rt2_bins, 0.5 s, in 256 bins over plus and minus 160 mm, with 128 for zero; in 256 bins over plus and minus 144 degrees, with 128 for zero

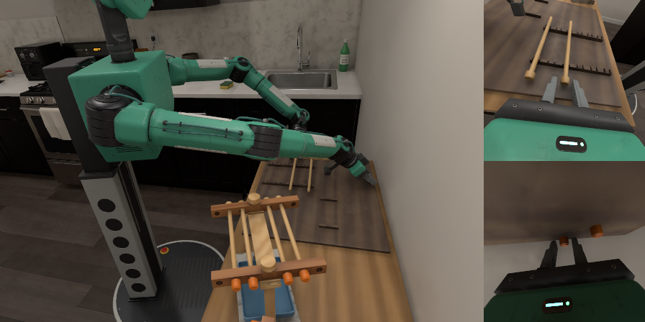R 883 -44 848, 71 0 -71, 0 100 0, 30. L 635 163 848, -23 -82 -53, -96 26 0, 30. Base. Camera 427 -956 1504, -3 86 -51, 100 -2 -8

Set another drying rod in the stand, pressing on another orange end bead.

0 128 128 128 128 128 128 255 128 128 128 128 128 128 255 128 128 128
